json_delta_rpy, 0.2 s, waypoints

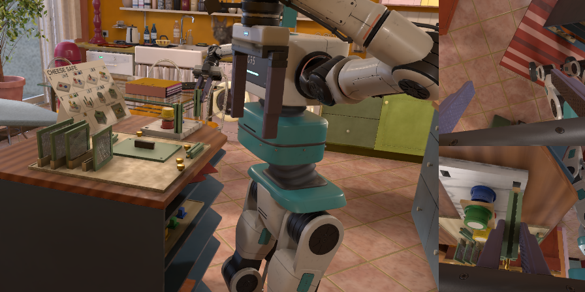R 91 -633 989, 46 54 -71, -76 65 0, 24. L 310 369 1171, 0 0 -100, 0 -100 0, 128. Base. Camera 618 1008 1356, -34 -88 -32, -94 34 5

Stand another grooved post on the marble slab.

{"right": {"position": {"x": 0.1, "y": 0.0, "z": -1.3}, "rotation": {"roll": -0.2, "pitch": 0.1, "yaw": 0.0}, "grip": 0.11}, "left": {"position": {"x": -0.1, "y": 0.0, "z": -0.4}}}
